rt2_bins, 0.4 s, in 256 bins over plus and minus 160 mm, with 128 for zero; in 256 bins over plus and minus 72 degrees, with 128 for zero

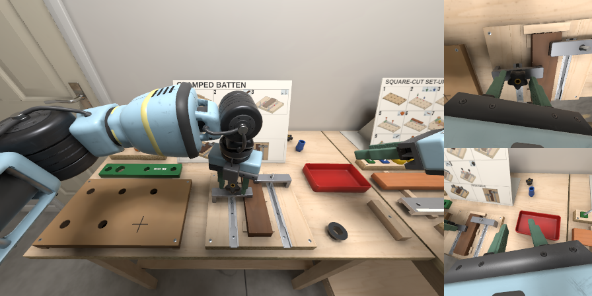R 470 -339 193, 66 27 -70, 38 -93 0, 42. L 453 -29 85, 0 0 -100, -29 -96 0, 49. Base. Head 0 40. Camera 216 0 418, 77 0 -64, 0 -100 0

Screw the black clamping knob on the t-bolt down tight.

0 128 128 128 128 128 128 157 128 128 128 128 127 210 142 128 128 128 128 128
